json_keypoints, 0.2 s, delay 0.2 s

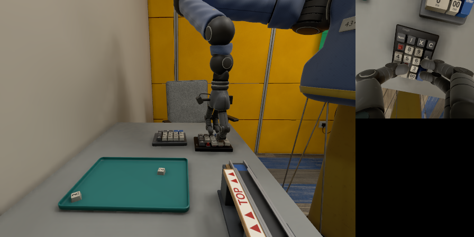R 544 -189 37, 0 0 -100, -20 -98 0, 24, tips 0 -24 159, 15 22 160, -15 22 160. Base. Camera 881 320 286, -32 -90 -29, -94 34 -1
{"arm": {"points": [543.6, -188.7, 157.4, 548.1, -167.5, 37.3, 539.1, -210.9, 37.5], "thumb": [0.0, -24.5, 158.8], "index": [15.2, 22.0, 159.9], "middle": [-15.2, 22.5, 160.2]}, "base": [0.0, 0.0, 0.000]}

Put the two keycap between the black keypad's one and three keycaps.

{"arm": {"points": [571.9, -179.7, 174.3, 576.1, -158.3, 54.3, 567.8, -201.6, 54.4], "thumb": [0.0, -24.4, 158.9], "index": [15.2, 22.4, 160.1], "middle": [-15.2, 22.6, 160.1]}}
